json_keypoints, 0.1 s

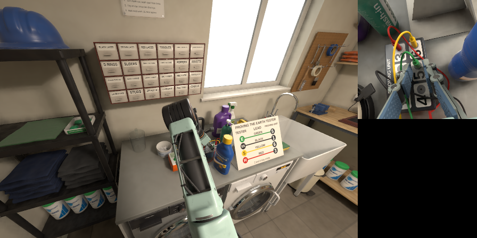R 567 -345 982, 3 -60 -80, -100 -5 0, 24. Base. Camera 5 104 1605, 82 -29 -50, -34 -94 0
{"arm": {"points": [563.2, -273.6, 1078.3, 589.1, -344.3, 982.3, 544.8, -346.6, 982.2]}, "base": [0.0, 0.0, 0.000]}

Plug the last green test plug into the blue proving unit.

{"arm": {"points": [562.7, -269.1, 1085.2, 588.5, -339.9, 989.3, 544.3, -342.1, 989.2]}, "base": [0.0, -0.1, 0.000]}
